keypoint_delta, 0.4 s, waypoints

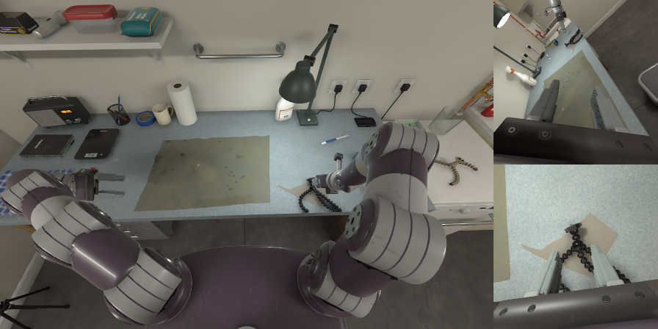R 310 727 431, -3 88 48, 100 2 2, 46. L -440 619 349, 94 32 11, -19 77 -61, 50. Camera 848, 0 81 58, 100 0 0

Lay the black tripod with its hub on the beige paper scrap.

R501496500499500499499501499 L500500501
